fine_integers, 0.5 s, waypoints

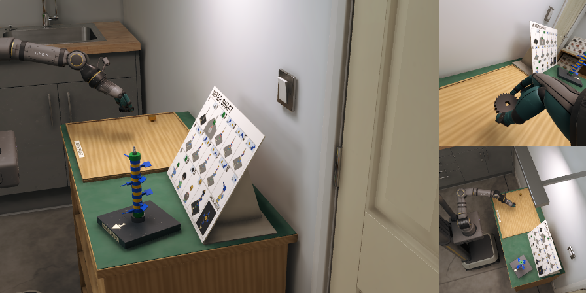R 539 115 128, 46 20 -87, 40 -92 0, 31, tips 13 7 105, 12 64 105, 6 37 57. Base. Camera 216 -1771 760, 30 87 -38, 95 -33 0
53925,11479,12782,-28739,-5952,-7693,3089,1331,691,10489,1220,6428,10511,555,3652,5675,0,0,0

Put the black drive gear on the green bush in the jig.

51048,-1249,18088,-30264,-248,-8150,1594,1231,1191,10489,1271,5902,10460,555,3752,5575,-7,4,0
